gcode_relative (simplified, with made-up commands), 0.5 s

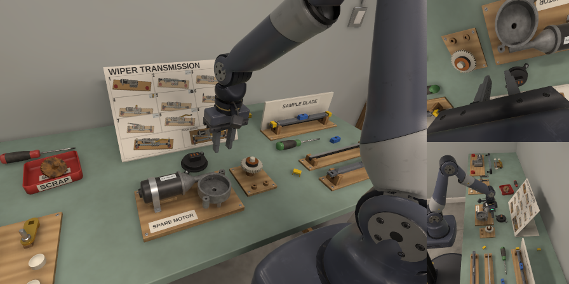R 466 93 975, 8 1 -100, -7 100 1, 32. Base. Camera -22 348 1359, 75 -35 -56, -40 -92 4

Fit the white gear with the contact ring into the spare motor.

G91 G1 X-30.0 Y-78.7 Z3.5 A-0.3 B3.7 C-4.0 S31.6
